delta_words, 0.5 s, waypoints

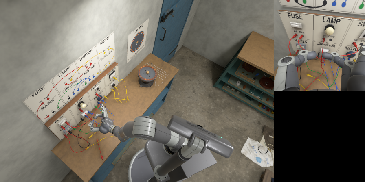R -233 1259 525, -83 28 47, 48 -3 87, 16, tips 0 -21 158, 30 124 157, 0 18 160, -30 125 157. Base. Camera 2381, 6 85 53, 100 -7 0

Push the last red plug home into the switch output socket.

R right 21 up 1 near 34 tipnear 3 ccw 16 tipright 14 open 1t500500500i500500500m500500500r500500500
